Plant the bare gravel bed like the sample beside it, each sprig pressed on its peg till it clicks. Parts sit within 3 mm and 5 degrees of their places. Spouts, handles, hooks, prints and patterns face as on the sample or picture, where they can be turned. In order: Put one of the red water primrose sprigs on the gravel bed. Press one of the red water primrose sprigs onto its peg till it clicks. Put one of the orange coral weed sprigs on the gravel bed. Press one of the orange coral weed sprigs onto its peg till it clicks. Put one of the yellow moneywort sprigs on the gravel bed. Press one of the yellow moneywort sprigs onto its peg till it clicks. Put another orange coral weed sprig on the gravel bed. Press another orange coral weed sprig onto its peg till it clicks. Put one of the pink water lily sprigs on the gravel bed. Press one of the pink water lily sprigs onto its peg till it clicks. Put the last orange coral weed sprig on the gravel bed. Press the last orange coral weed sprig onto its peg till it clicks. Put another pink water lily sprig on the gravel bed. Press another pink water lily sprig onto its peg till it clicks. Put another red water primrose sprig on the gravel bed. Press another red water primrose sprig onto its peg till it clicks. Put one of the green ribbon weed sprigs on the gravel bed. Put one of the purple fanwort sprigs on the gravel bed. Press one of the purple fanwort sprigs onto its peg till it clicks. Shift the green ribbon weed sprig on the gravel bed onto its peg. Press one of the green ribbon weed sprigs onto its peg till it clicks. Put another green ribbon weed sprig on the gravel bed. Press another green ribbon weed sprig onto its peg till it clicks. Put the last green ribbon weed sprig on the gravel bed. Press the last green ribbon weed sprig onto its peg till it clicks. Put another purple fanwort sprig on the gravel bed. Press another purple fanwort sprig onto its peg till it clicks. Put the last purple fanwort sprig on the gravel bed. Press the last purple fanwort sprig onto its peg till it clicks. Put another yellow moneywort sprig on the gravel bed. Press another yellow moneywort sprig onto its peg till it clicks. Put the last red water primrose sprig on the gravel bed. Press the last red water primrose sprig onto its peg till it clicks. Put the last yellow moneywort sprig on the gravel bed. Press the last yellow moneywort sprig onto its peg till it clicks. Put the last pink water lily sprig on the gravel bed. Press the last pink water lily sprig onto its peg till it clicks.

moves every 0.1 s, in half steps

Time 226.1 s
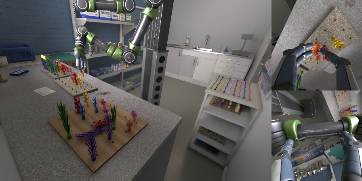C526 R443446561500600500409500458126t500425646i512574647m488574647e398470540 L414575462498600504493504400018t500517645i512483646m488483646e497550479

L500522503
hold
L503506500
hold
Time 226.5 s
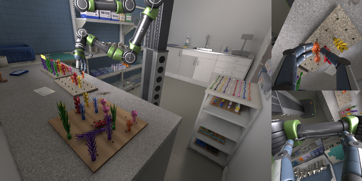C526 R443446561500600500409500458126t500425646i512574647m488574647e398470540 L414578463497600505493505400018t500517645i512483646m488483646e498550479

hold
L502500499
hold
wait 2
L503518500
